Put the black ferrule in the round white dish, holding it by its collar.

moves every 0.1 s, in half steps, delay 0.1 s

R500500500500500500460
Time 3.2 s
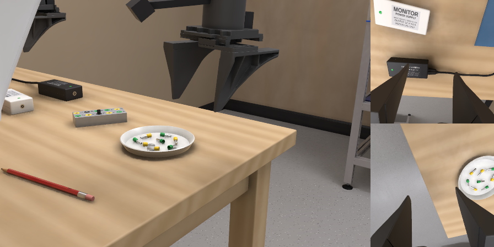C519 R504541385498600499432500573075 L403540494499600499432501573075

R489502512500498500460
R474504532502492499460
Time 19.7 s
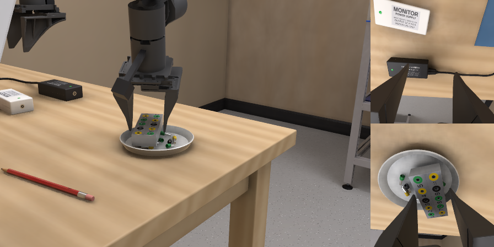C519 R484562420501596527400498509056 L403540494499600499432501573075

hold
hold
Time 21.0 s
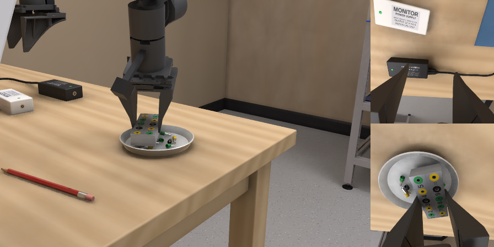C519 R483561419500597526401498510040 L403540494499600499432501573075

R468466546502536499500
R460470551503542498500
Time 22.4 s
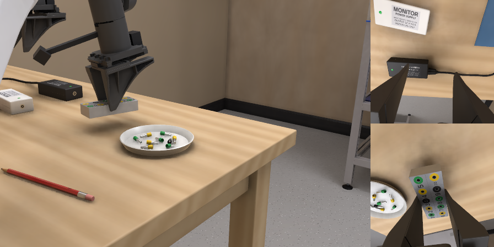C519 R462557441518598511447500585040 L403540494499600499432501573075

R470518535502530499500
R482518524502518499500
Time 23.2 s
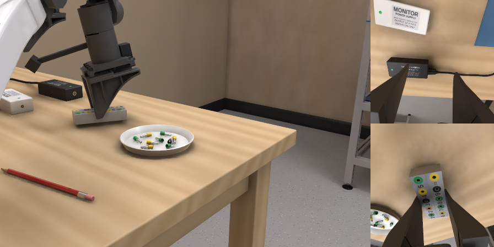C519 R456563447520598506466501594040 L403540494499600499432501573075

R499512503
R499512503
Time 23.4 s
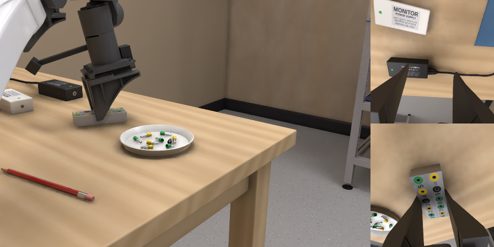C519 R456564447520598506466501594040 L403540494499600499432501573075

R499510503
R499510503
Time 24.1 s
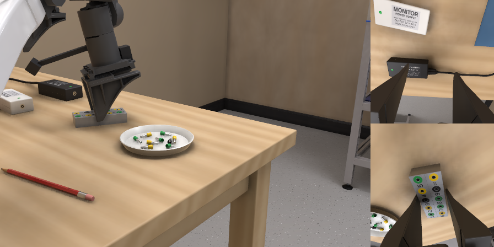C519 R456565447520598507466500594055 L403540494499600499432501573075

hold
R499496503
R499480503
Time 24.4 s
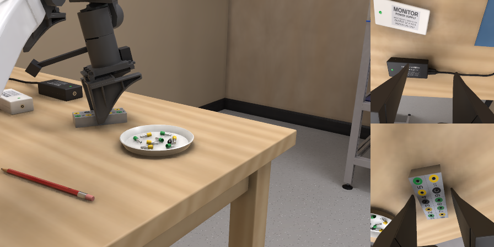C519 R456565447520598507466500594060 L403540494499600499432501573075

R496458498
R494438492
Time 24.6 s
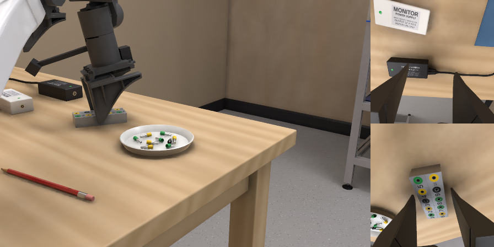C519 R456564447520598507466500594060 L403540494499600499432501573075

R495428479
R496424469
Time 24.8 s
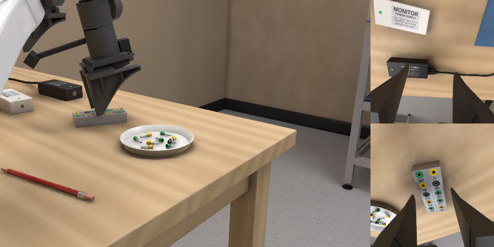C519 R456560446520598507466500594060 L403540494499600499432501573075

R495428465
R495440467
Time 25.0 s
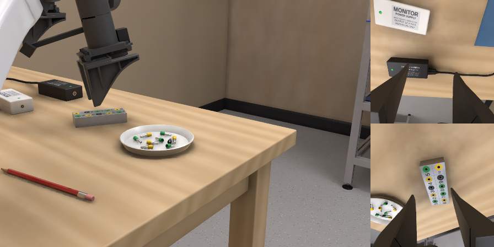C519 R456554444520598506466501594060 L403540494499600499432501573075

R495460472
hold
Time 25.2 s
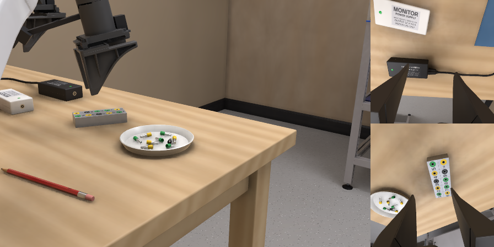C519 R455548441520598507466500594060 L403540494499600499432501573075

hold
hold
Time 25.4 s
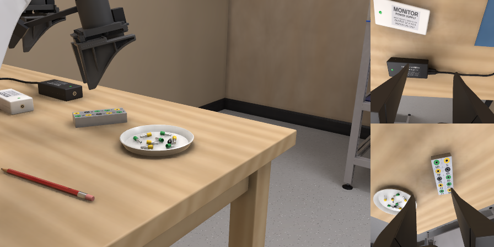C519 R455546439520598507466500594060 L403540494499600499432501573075

hold
hold
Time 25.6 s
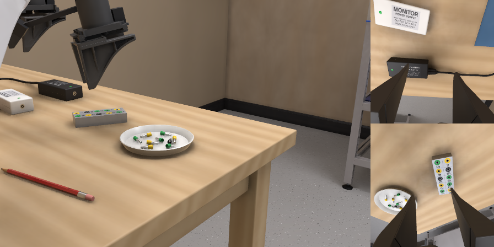C519 R455546439520598507466500594060 L403540494499600499432501573075

hold
hold
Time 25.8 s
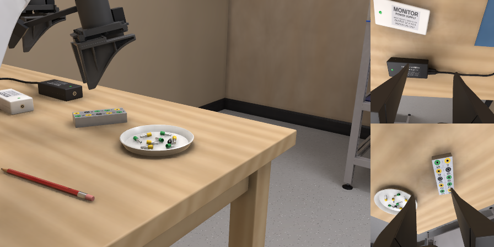C519 R455546439520598507466500594060 L403540494499600499432501573075

hold
hold
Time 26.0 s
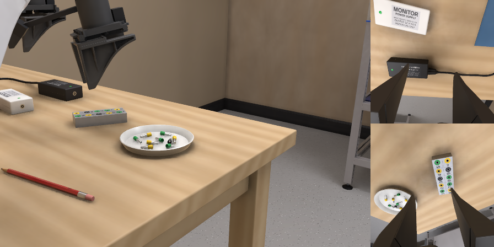C519 R455546439520598507466500594060 L403540494499600499432501573075

hold
hold
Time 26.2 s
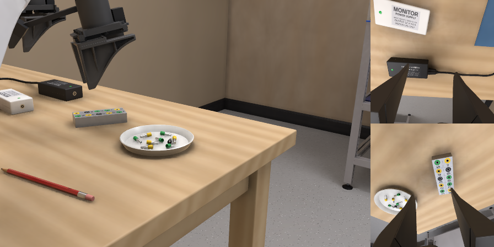C519 R455546439520598507466500594060 L403540494499600499432501573075

done
